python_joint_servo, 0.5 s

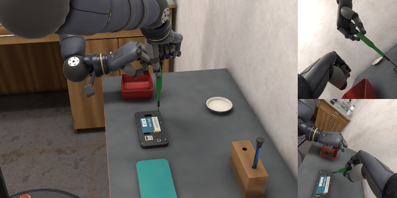R joints 70 36 -100 98 79 -34 -21, 475 -40 1020, 6 0 -100, 17 99 1, 1, tips 15 37 124, 16 61 125, 7 45 63, -10 43 56, -22 42 51. L joints 16 18 -82 80 -79 -88 106, 464 77 961, 83 26 -49, -51 2 -86, 0, tips 21 -44 81, 17 -48 124, 6 -44 74, -10 -40 66, -23 -38 60. Torso joints 921. Base. Camera 509 -868 1489, -6 83 -56, 100 7 -1
right.servo_j([1.217, 0.636, -1.750, 1.715, 1.387, -0.596, -0.370])
right.gripper.move(0.001)
right.move_thumb(0.015, 0.037, 0.124)
right.move_index(0.016, 0.061, 0.125)
right.move_middle(0.007, 0.045, 0.063)
right.move_ring(-0.010, 0.043, 0.056)
right.move_little(-0.022, 0.042, 0.051)
left.servo_j([0.275, 0.306, -1.425, 1.389, -1.377, -1.534, 1.852])
left.gripper.move(0.000)
left.move_thumb(0.021, -0.044, 0.081)
left.move_index(0.017, -0.048, 0.124)
left.move_middle(0.006, -0.044, 0.074)
left.move_ring(-0.010, -0.040, 0.066)
left.move_little(-0.023, -0.038, 0.060)
torso.move(0.921)
base.move(0.000, 0.000, 0.000)

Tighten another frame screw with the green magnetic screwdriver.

right.servo_j([1.011, 0.660, -1.551, 1.861, 0.748, -0.789, 0.402])
right.gripper.move(0.000)
right.move_thumb(0.018, 0.055, 0.117)
right.move_index(0.019, 0.043, 0.118)
right.move_ring(-0.010, 0.042, 0.056)
right.move_little(-0.021, 0.041, 0.051)
left.servo_j([0.276, 0.308, -1.424, 1.395, -1.375, -1.533, 1.848])
left.move_index(0.017, -0.048, 0.125)
left.move_middle(0.006, -0.044, 0.075)
torso.move(0.919)
